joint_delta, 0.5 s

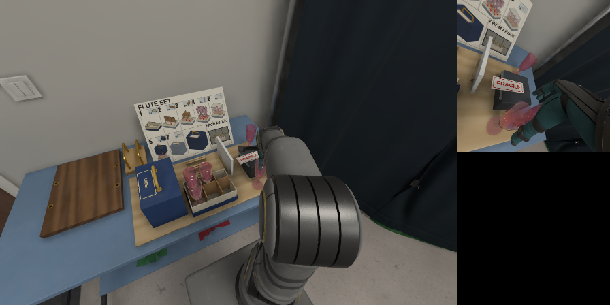R joints 47 -9 17 130 -12 22 21, 393 -193 1001, 0 0 -100, 76 -65 0, 78, tips 12 -6 104, 18 85 106, 4 84 105. Torso joints 538. Base. Camera 13 124 1512, 64 -30 -71, -42 -91 0

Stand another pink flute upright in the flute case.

R522532527527431446570474t501515499i500487499m500484500 B500500500
